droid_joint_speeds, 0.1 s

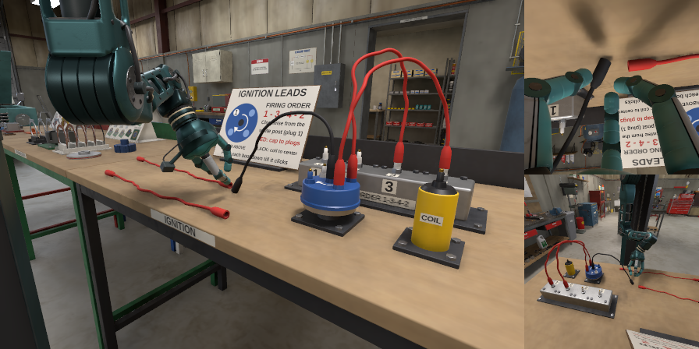R joints -67 -7 109 -32 -112 -8, 307 234 65, 58 27 -77, 10 91 40, 22, tips 0 -34 153, 10 6 152, -11 6 152. Torso joints 819. Base. Camera 103 -427 234, 42 87 -25, 90 -43 0

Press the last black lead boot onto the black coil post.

[0.02, -0.01, 0.01, 0.00, 0.00, -0.02, 0.85, 0.000, 0.000, 0.000, 0.000, 0.000, 0.000, 0.000, 0.000, 0.000, 0.000, 0.000, 0.000, 0.00]
